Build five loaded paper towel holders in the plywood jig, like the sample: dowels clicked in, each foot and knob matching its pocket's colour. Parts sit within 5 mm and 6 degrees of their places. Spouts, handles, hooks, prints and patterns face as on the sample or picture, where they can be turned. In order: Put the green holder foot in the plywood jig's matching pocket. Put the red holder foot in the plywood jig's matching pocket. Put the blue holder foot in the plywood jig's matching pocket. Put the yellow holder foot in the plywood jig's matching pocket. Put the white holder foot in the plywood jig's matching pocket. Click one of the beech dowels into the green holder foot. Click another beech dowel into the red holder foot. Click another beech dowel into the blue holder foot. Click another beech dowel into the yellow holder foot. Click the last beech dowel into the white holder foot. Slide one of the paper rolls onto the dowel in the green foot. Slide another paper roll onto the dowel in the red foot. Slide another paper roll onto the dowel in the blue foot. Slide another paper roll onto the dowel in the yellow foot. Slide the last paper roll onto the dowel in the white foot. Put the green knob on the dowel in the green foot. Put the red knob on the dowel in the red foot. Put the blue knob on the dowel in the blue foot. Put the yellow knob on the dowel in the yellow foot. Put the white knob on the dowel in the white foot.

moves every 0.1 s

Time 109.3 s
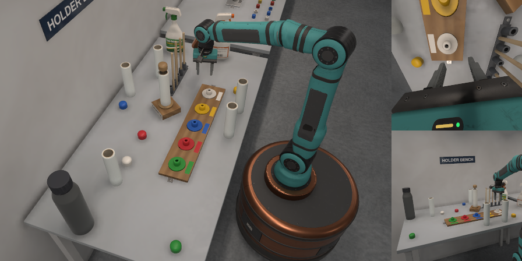C548 R517757574500600500400500509053

R470449533
R469450534
R468451536
R467451537
R466453538
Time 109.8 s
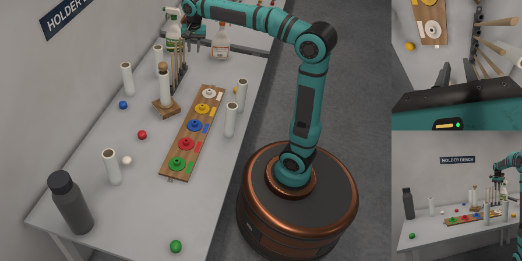C548 R503735590500600500400500509031

R466456537
R468464536
R471474532
R479491523
R487505514
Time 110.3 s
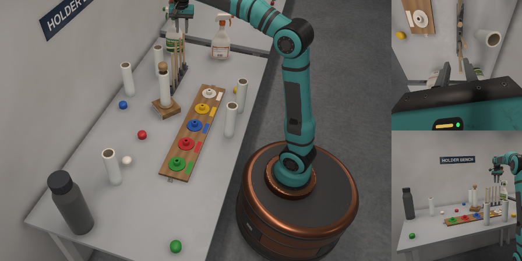C548 R490721605500600500400500509031

R495511506
R499509501
hold
hold
R500499499
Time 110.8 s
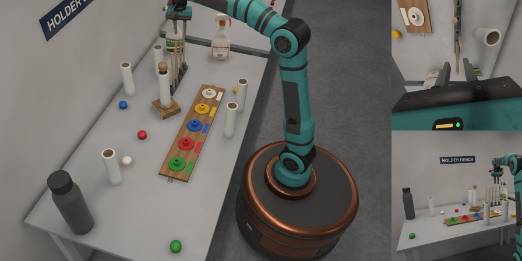C548 R488725606500600500400500509031

hold
hold
R500505499
R500512499
R500523499
R500529499
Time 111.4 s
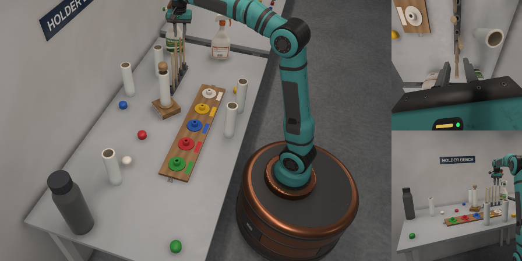C548 R488731606500600500400500509031

R501531499
R501528499
R501522499
R501516498
R501508499
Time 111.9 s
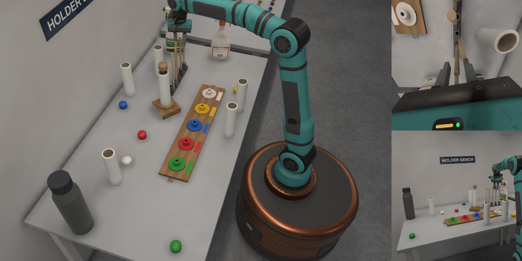C548 R488742606500600500400500509031

R501503499
hold
R500499499500500500469
hold
hold
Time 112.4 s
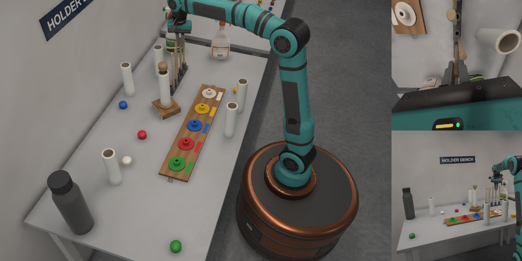C548 R488742607500600500400500509010

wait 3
R501488498
R501476498
R502461498
R503452496500499500500
R511451486500497500500
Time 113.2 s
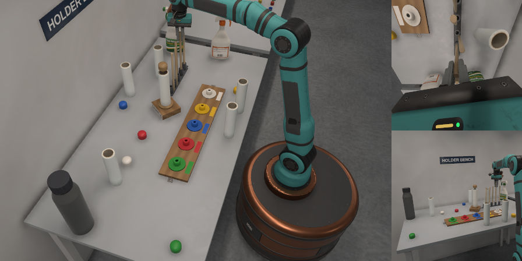C548 R488732606500600500400500508010

R520456474500496500500
R530467461500495500500
R536478453500495500500
R540488448500494500500
R540493446500494500500
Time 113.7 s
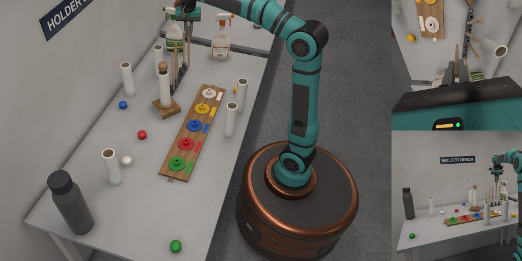C548 R500718590500600500400500501010

R537497443500494500500
R531498441500494500500
R523499437500494500500
R517498435499494500500
R510499434499494500500
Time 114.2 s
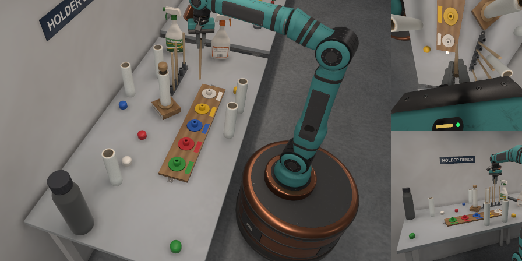C548 R513718564500600501400500492010

R504498433499494500500
R498499433500494500500
R494499433499494500500
R491499433499494500500
R488499434499494500500
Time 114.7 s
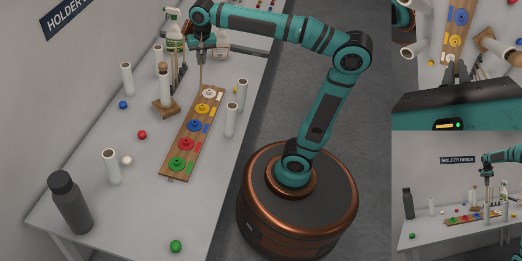C548 R512718535501600500402501482010

R485498434499495500500
R483498435499495501500
R481498435499494501500
R480499435499494500500
R479499436499494500500
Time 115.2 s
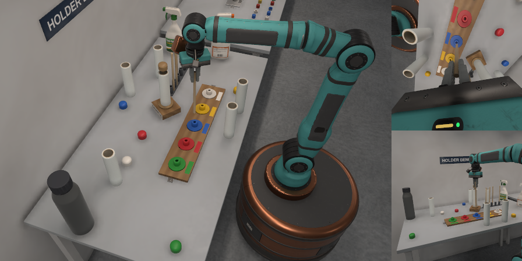C548 R505718506500600501404500474010

R479499436499494500500
R479500436499494500500
R479500435499494500500
R479502436499495500500
R479504436499495501500
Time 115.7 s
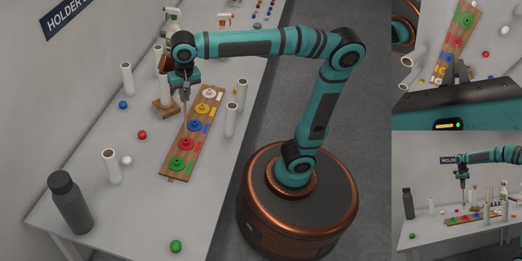C548 R495718478501600501406501465010

R479508439499495501500
R481512444499494500500
R486517458
R491520474499497500500
R496516488
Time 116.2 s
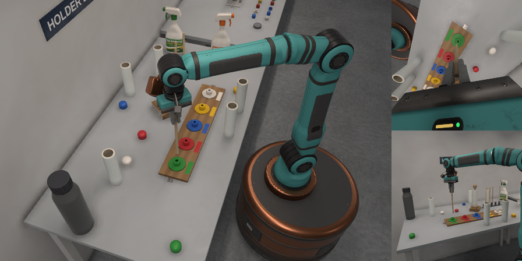C548 R488725456501600500409501458010

R499510496
hold
hold
R501500501
hold
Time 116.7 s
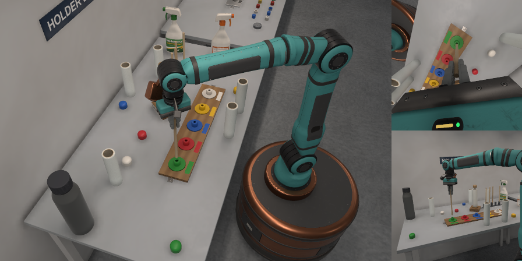C548 R487728455500600500409500458010

hold
hold
hold
R501498501
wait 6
R502504501
R502510502
R501513502
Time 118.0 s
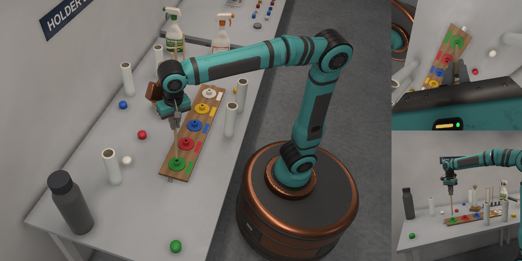C548 R487729456500600500409500458010

R501512501
R501511500
R501512500
R501515501
R501518501
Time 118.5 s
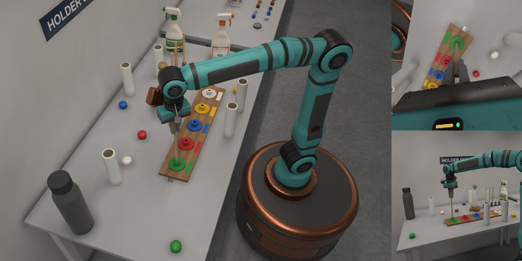C548 R487735456500600500409500458010

R501519501
R501516501
R502513501
R501514501
R501515501
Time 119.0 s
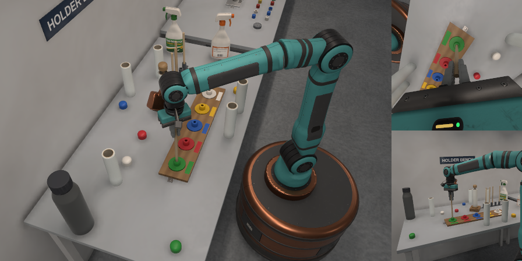C548 R488740456500600500409499458010

R501514500
R501509500
R501503501
R501498501
R501493501
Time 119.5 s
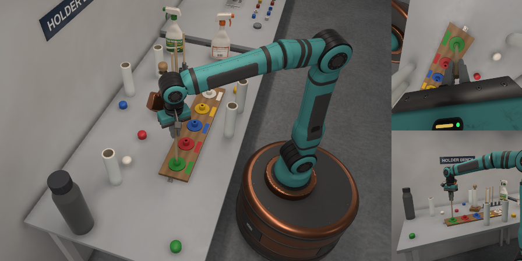C548 R487741456500600499409500458010

hold
R502493500
hold
hold
hold
R501502501
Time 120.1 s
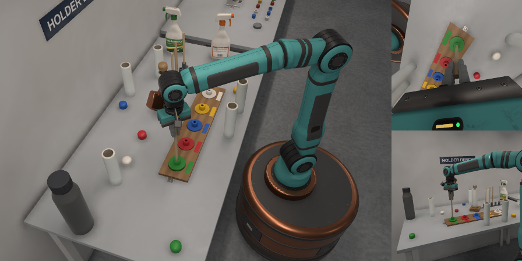C548 R487739456500600500409500458010

R501505501
hold
R501502501500500500521
hold
hold
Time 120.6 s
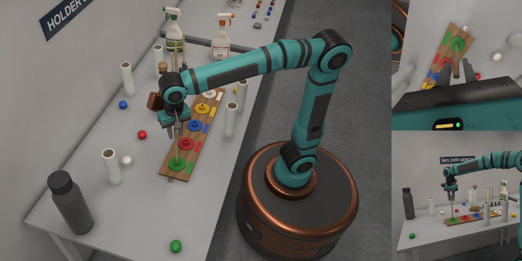C548 R487741456500600500409500458031

hold
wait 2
R501488500
R501476500
R501461501
R501454505
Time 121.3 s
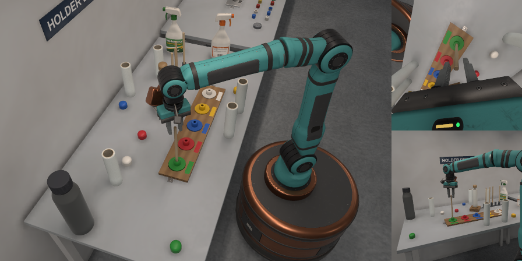C548 R487732456500600500409500458031

R500454519
R499460535
R498469552
R497477561
R497484567
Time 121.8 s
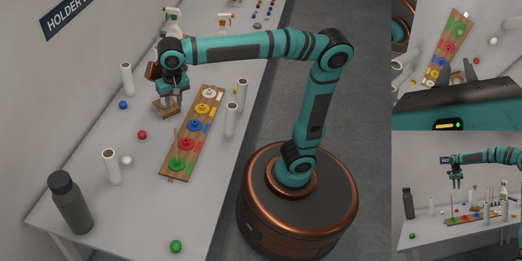C548 R486718474500600499409500458031

R496489569
R497493570
R497495569
R497496569
R496497569
